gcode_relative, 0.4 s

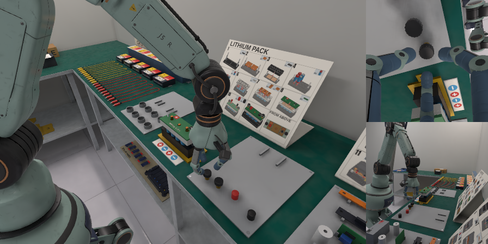R 361 -196 59, 0 0 -100, -64 77 0, 36, tips 0 -26 147, 22 13 147, -22 13 147. Base. Camera 73 -491 490, 48 67 -57, 79 -62 -5

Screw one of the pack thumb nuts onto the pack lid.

G91 G1 X0.6 Y-0.3 Z-20.3 A0.0 B0.0 C0.0 S33.2
M100 (thumb) 0.0 2.5 0.2
M100 (index) -2.5 -1.4 0.0
M100 (middle) 2.2 -1.0 0.2
